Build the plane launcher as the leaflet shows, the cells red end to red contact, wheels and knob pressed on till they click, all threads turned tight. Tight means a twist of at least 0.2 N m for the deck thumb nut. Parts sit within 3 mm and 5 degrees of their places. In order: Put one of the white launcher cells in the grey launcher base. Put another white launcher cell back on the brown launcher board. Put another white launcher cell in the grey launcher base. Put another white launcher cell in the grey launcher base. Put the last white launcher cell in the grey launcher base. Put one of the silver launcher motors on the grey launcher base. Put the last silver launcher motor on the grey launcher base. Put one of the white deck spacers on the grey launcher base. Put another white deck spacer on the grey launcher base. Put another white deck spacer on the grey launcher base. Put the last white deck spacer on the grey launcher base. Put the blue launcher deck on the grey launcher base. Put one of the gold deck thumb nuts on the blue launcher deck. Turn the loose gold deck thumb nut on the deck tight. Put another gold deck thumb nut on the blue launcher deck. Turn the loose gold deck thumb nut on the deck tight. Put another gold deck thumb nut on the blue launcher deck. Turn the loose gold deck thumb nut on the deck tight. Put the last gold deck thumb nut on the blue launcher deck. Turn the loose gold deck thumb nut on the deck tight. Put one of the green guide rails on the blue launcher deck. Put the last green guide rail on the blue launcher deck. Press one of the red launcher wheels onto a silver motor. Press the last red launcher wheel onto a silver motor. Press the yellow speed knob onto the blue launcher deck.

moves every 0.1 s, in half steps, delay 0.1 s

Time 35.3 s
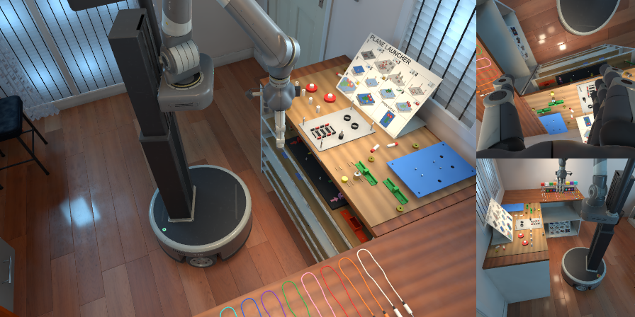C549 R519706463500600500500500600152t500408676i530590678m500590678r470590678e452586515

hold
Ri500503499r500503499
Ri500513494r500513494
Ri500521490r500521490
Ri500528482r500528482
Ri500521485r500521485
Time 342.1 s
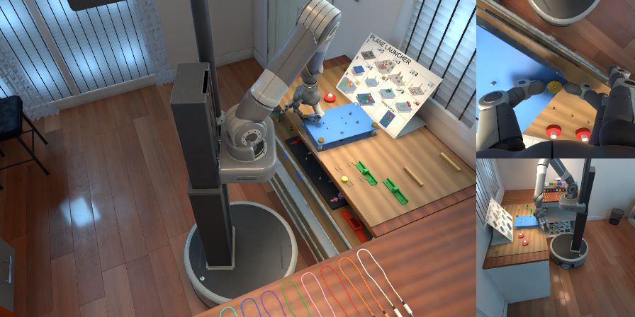C549 R560775544500600499425500566038t500467658i530606671m500529660r470606671e548627485

Ri500513490m500499500r500511491
hold
Ri500505496r500504496
Ri500503497r500502498
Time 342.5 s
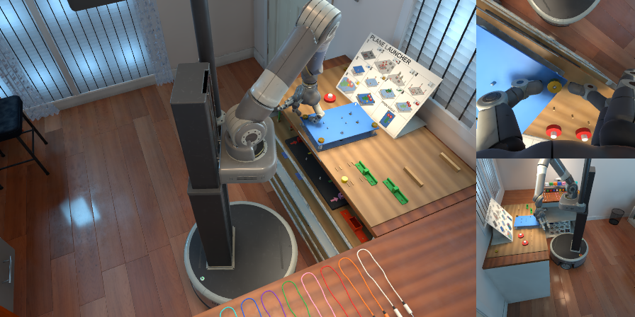C549 R560775544500600499425500566042t500466657i530622660m500532660r470622659e548627485

R500496500
R499480498
R499462498
R500448500
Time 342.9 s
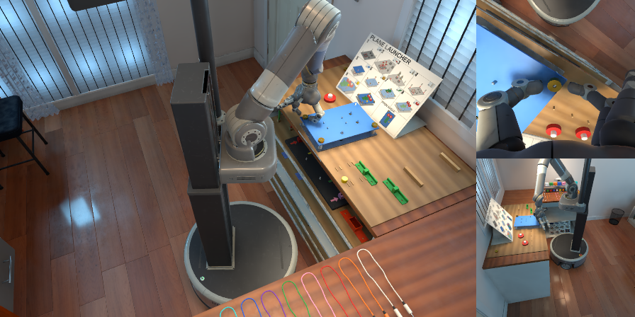C549 R560773544500600499425500566042t500466658i530624657m500532660r470624657e547626484

R500444500
R500454500
R500468500
R500482500
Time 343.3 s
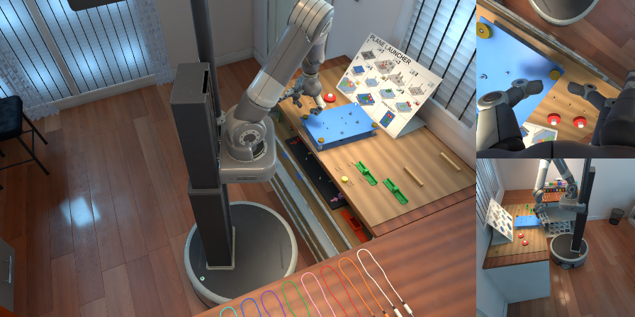C549 R560761543500600500425500566042t500466658i530624657m500532660r470624657e540621478

R501490502
hold
R500498500
hold
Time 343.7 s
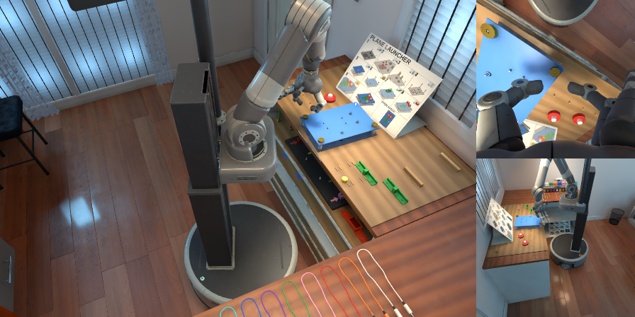C549 R560759544500600499425500566042t500466658i530624657m500532660r470624657e539620477

hold
hold
hold
R500502500
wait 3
B497500502
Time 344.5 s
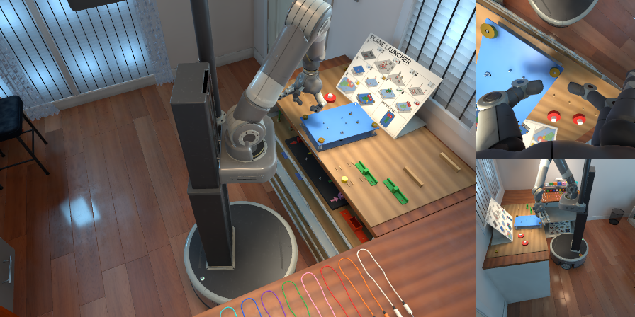C549 R560759544500600499425500566042t500466658i530624657m500532660r470624657e539620477

B489500508
B478500516
B467499524
R496500501 B457499532
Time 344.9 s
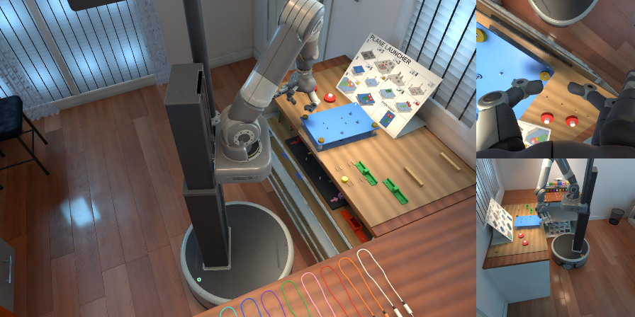C549 R550759546500600499423500564042t500466658i530624657m500531660r470624657e534620479

B449498537
B443498541
R497498500 B439498543
B437497545
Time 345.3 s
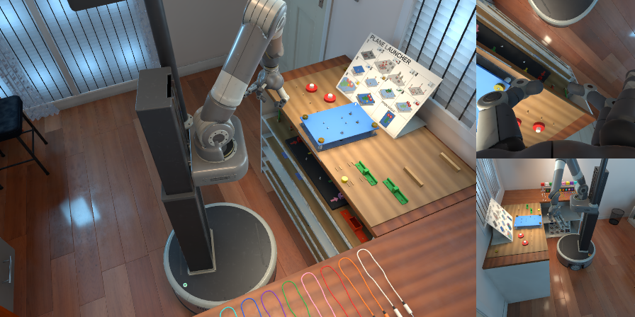C549 R516759554500600499416500554042t500466658i530624657m500531660r470624657e509620485

B437497546
B439497543
B444498539
B451498534
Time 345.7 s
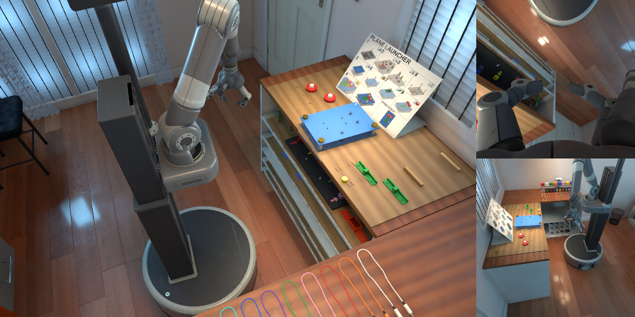C549 R474759557500600499409501542042t500466658i530624657m500531660r470624657e478620488

B459499529
R503500500 B468499522
B479499515
R506500500 B491499507
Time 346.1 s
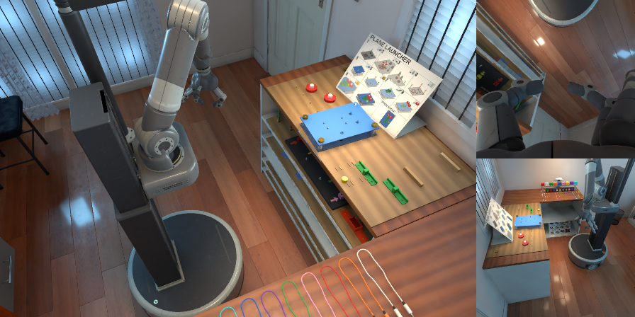C549 R450759556501600499406501534042t500466658i530624657m500531660r470624657e457620487

B500500505
B506500514
B511500526
R496500501 B515500538
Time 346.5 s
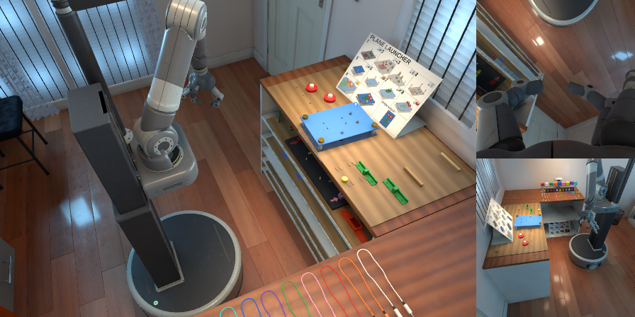C549 R448759558500600499405500531042t500466658i530624657m500531660r470624657e454620488

B519500548
B523501557
B526501564
B528501570
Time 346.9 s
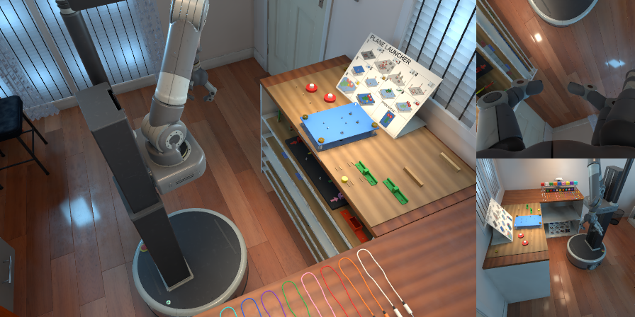C549 R439759567500600499401500517042t500466658i530624657m500531660r470624657e456620498

R500500500 B529502575
B531502579
R497500500 B532502579
B531502578
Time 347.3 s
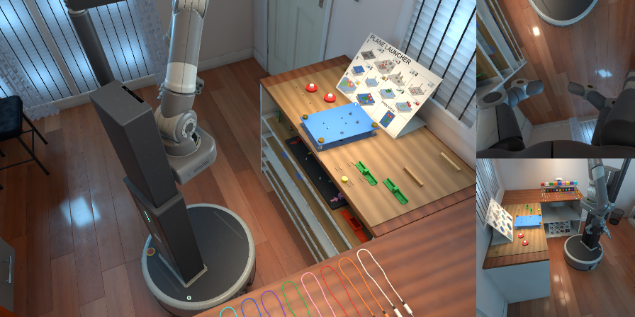C549 R423759578500600499400500494042t500466658i530624657m500531660r470624657e456620514

B530502577
B529502572
B527502567
B524502560
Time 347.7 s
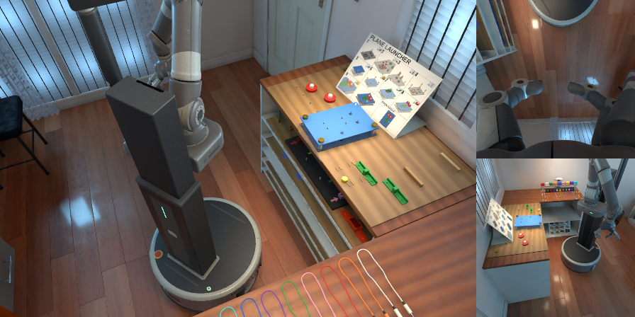C549 R406759585501600500404500472042t500466658i530624657m500531660r470624657e452620531

B521502551
B517501540
R503500500 B512501528
B508501518
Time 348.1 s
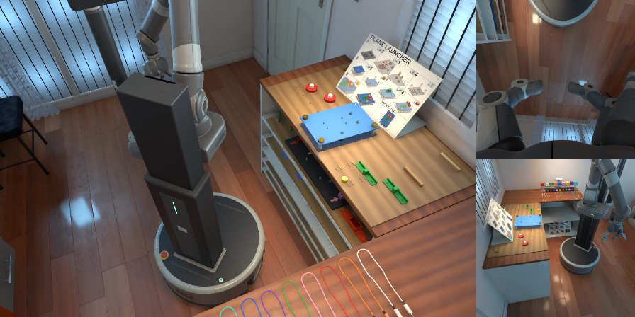C549 R394759588501600500409500458042t500466658i530624657m500531660r470624657e447620542

B504501508
R501500502 B507501497
B518500486
R503500503 B531500476
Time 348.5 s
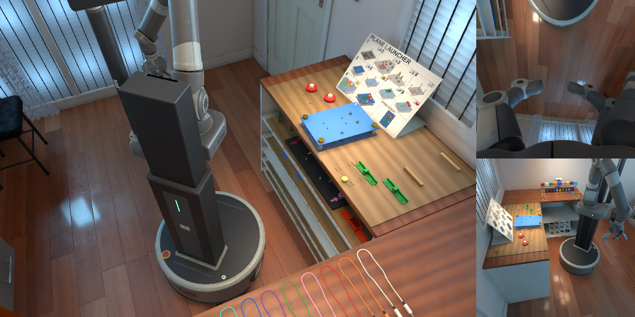C549 R393759590501600500410501456042t500466658i530624657m500531660r470624657e446620545

B543499468
R504500502 B552499462
B558498458
B560498457
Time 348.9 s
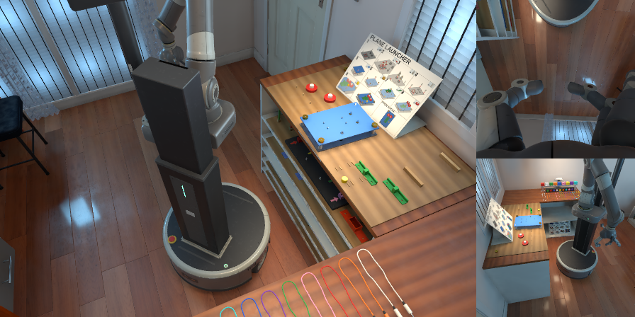C549 R414759612501600500406501465042t500466658i530624657m500531660r470624657e460620560

R500500500 B558498459
B553498462
B546499467
B536499475
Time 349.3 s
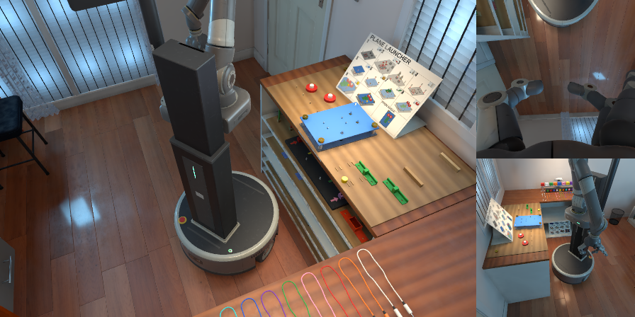C549 R442759637500600499403500478042t500466658i530624657m500531660r470624657e481620579

B524500483
R496498495 B510500492
hold
hold
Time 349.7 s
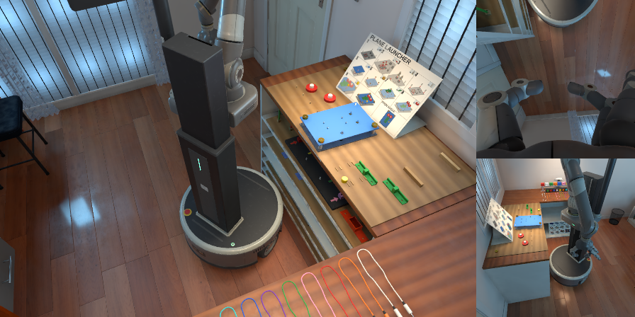C549 R452759644500600499402500482042t500466658i530624657m500531660r470624657e492620587

hold
hold
hold
R500500500
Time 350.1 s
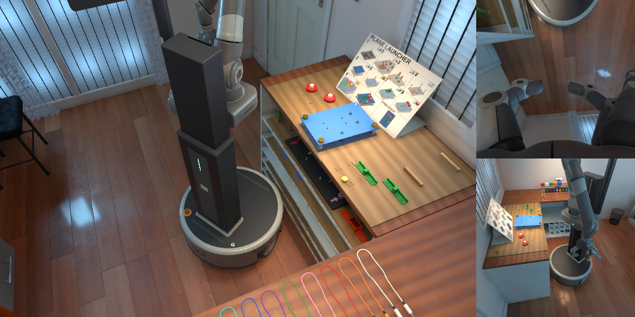C549 R452759644500600499402500482042t500466658i530624657m500531660r470624657e491620587

hold
hold
hold
R521494500500502500500t500502500m500498500
R547488499500504500500t500505499i500496503m500494498r500497503
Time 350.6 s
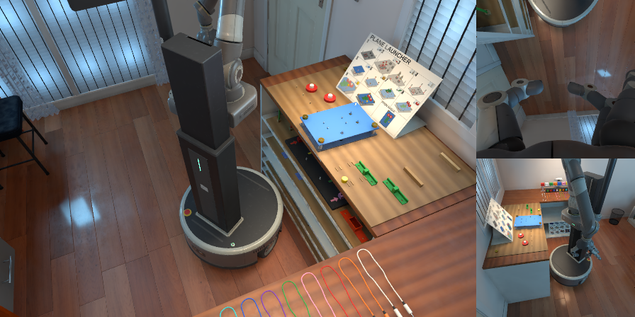C549 R451759644500600500402500482042t500466658i530624657m500531660r470624657e491620587

R575492499500506500500t500503500i500500501m500497499r500500501
R599500499500510500500t500501500i500501499m500500501r500501500
R613508500500512500500m500502501
R619510501500510500500
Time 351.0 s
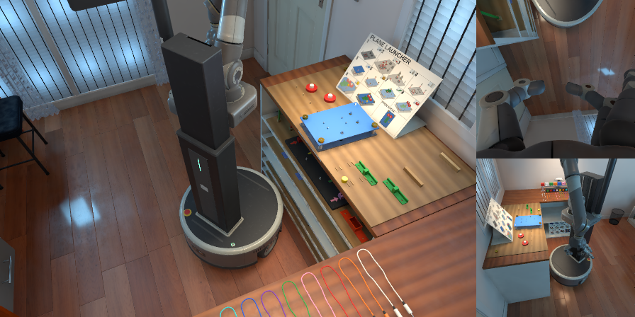C549 R467758644500600500401500487035t500469657i530623658m500528659r470624657e496618581

R619512501500510500500
R619514501500512500500
R618514499499512498500r500502498
R621514499500512497500
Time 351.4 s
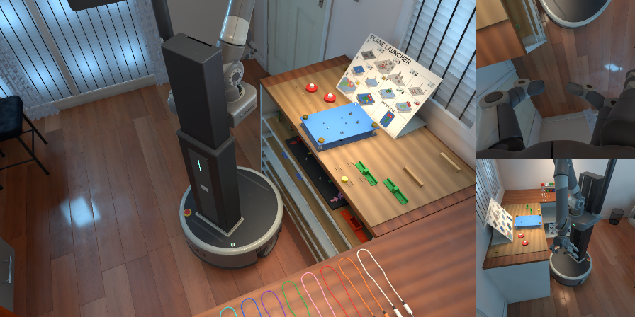C549 R494760644499600500400499495037t500469658i530624657m500530660r470623658e506620577

R619514501502510499500
R619514501502510499500
R618512499500512497500
R616512501499512498500
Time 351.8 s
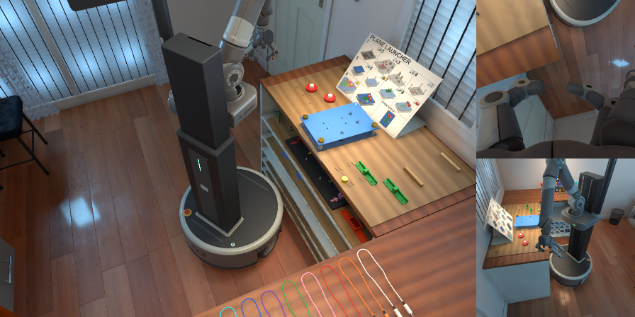C549 R521764644499600500400499504038t500469657i530624657m500530660r470623659e517624576

R618514499500510500500
R621514499502510499500
R619514501500512497500
R616514501500512497500
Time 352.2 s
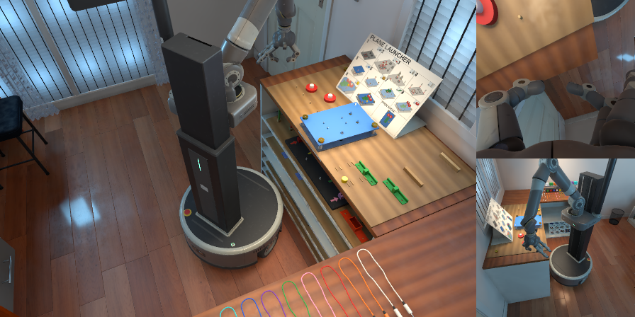C549 R548767644499600500401499512038t500469657i530624657m500530660r470623659e528630575

R619514501502512499500
R621512499502512499500
R618512499502510499500
R618514499499510498500
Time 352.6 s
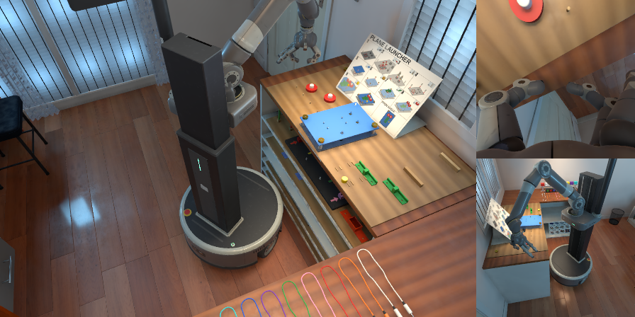C549 R574770644499600500402499521038t500469657i530624657m500530660r470623659e539640575

R619514501499512498500
R619516501502512499500
R618516502502510499500
R616516501500510497500
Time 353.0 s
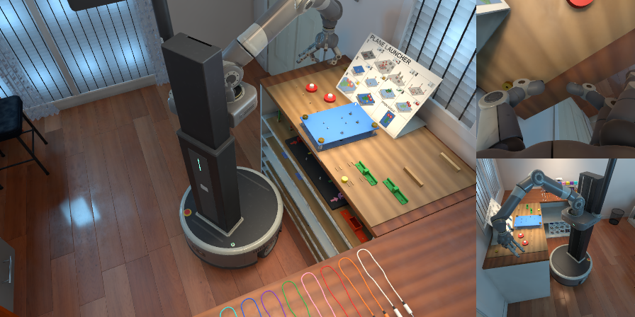C549 R601773644499600499404499529038t500469657i530624657m500530660r470623659e550654577

R608518503500510497500
R592520503500510497500
R566522504
R539522506502502496500
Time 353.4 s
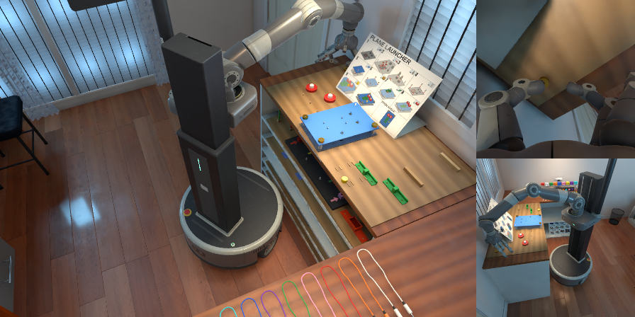C549 R624777644499600499407499537038t500469657i530624657m500530660r470623659e557673582

R518516506
R507510505
hold
R498502501500500500500
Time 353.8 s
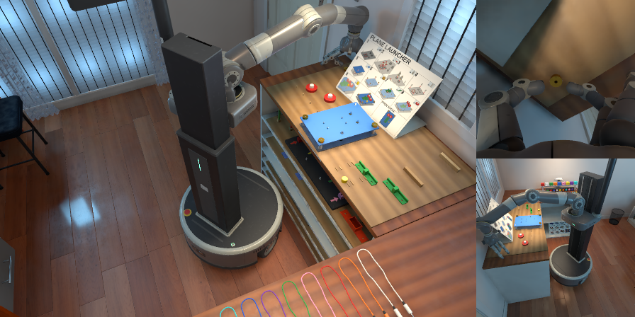C549 R630781645500600500407500538038t500469657i530624657m500530660r470623659e558681585

hold
hold
R497510503
R495522504500502500500
R497526503
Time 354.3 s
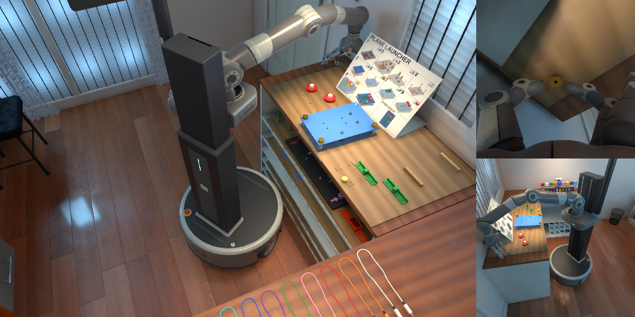C549 R630782646500600500407500538038t500469657i530624657m500530660r470623659e558682585

R500520500
R500512500
R500508500
hold
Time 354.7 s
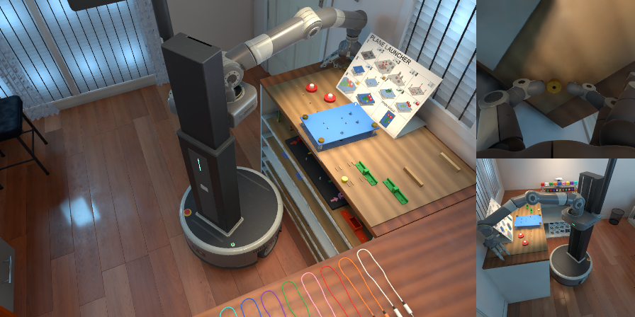C549 R629786646500600500408500538038t500469657i530624657m500530660r470623659e559684586

R500502500
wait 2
Rt500504501m500496501r500502498
Rt500505501
Rt500505500
Rt500504500m500495500
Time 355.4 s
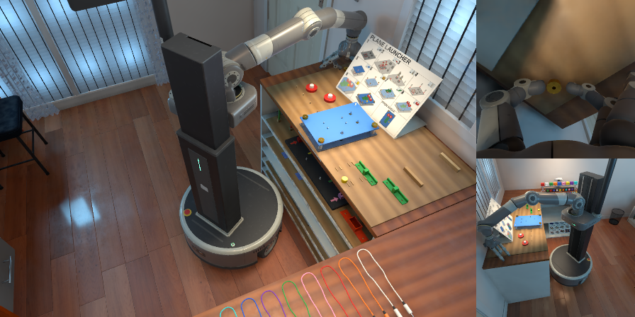C549 R629787646500600500408500538034t500471658i530624657m500528660r470622659e559685586

Rm500495500
Rt500502500m500495500
Rt500503500m500495500
Rt500503500m500495500
